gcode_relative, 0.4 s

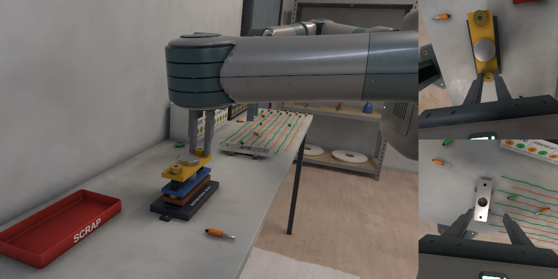R 470 -363 944, 0 0 -100, -6 -100 0, 84. L 571 -10 914, 0 0 -100, 99 -14 0, 29. Base. Camera 381 786 1194, 20 -94 -29, -97 -22 6

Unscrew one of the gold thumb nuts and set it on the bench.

T2 G91 G1 X0.2 Y-0.6 Z0.2 A0.0 B0.0 C0.2 S0.4
